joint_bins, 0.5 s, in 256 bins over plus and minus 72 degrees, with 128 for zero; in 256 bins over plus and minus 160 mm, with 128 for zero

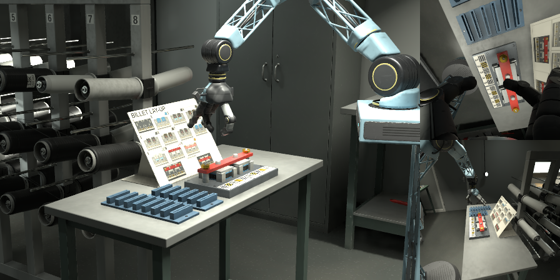R joints 34 45 59 113 -50 52 94, 648 101 1069, 0 0 -100, 73 -68 0, 51, tips 0 -38 160, 30 122 159, 0 36 162, -30 125 157. Torso joints 629. Base. Camera 256 2115 1509, 20 -95 -22, -98 -20 0

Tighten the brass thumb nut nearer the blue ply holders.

done
